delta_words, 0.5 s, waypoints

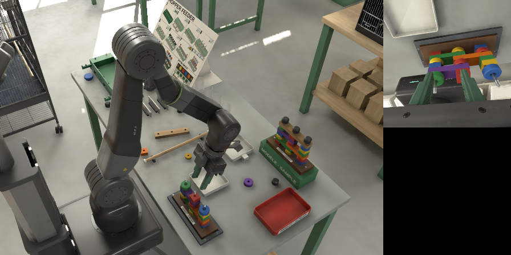R 39 1007 754, -30 94 -17, 47 -1 -88, 43. Base. Camera 1143, 1 71 70, 100 -1 0

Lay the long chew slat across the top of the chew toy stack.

R left 58 down 27 away 188 tipaway 1 cw 8 B500500500
